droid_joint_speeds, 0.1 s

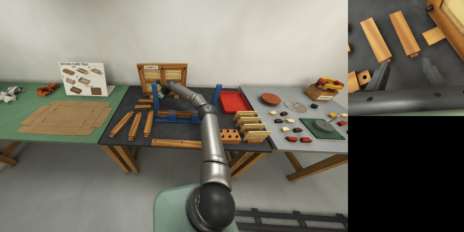R joints 22 86 82 51 123 -51 -40, 818 164 80, 35 57 -74, 86 -52 2, 57. Torso joints 514. Base. Head -9 47. Camera 11 137 705, 67 -11 -73, -16 -99 0

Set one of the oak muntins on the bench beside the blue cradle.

[-0.34, 0.25, 0.20, -0.56, 0.11, 0.21, -0.21, 0.48, 0.000, 0.000, 0.000, 0.00, 0.00, 0.00]
